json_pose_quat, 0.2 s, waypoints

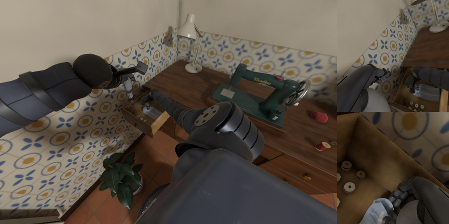R 622 -486 642, 0 0 -100, 100 0 0, 26, tips 15 26 124, 21 67 125, 4 68 125, -13 68 122, -28 70 109. L 431 -283 1048, 5 -22 -97, -68 70 -20, 96, tips 15 12 123, 21 -106 124, 4 -106 125, -13 -107 122, -28 -104 102. Camera 95 -64 1349, 37 -53 -76, -82 -58 0
{"right": {"position": [0.622, -0.486, 0.642], "rotation": [0.001, -0.708, -0.706, 0.000], "gripper": 0.026, "thumb": [0.015, 0.026, 0.124], "index": [0.021, 0.067, 0.125], "middle": [0.004, 0.068, 0.125], "ring": [-0.013, 0.068, 0.122], "little": [-0.028, 0.070, 0.109]}, "left": {"position": [0.431, -0.283, 1.048], "rotation": [0.016, 0.367, -0.923, 0.114], "gripper": 0.096, "thumb": [0.015, 0.012, 0.123], "index": [0.021, -0.106, 0.124], "middle": [0.004, -0.106, 0.125], "ring": [-0.013, -0.107, 0.122], "little": [-0.028, -0.104, 0.102]}}

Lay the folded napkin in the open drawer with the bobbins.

{"right": {"position": [0.621, -0.487, 0.657], "rotation": [0.001, -0.707, -0.707, 0.001], "index": [0.021, 0.068, 0.125], "little": [-0.027, 0.070, 0.109]}}
